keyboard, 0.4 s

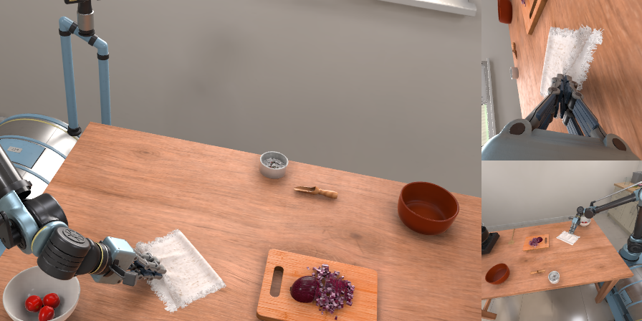R -86 1068 926, 63 62 46, -50 78 -37, 2. Camera 1101, 6 63 78, 99 -10 0

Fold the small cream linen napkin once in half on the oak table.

> z17
